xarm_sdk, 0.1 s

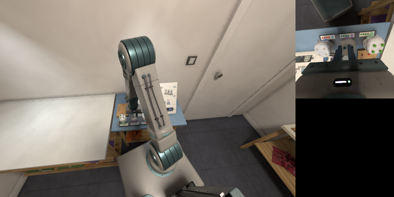R 412 22 125, 0 0 -100, 35 93 0, 17. Camera -7 115 816, 59 -29 -75, -44 -90 0
arm.set_servo_cartesian([412.1, 21.6, 124.6, 179.9, -0.1, 159.2])
arm.set_gripper_position(135)

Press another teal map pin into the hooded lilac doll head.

arm.set_servo_cartesian([411.6, 21.9, 125.0, 180.0, -0.1, 159.2])
arm.set_gripper_position(173)
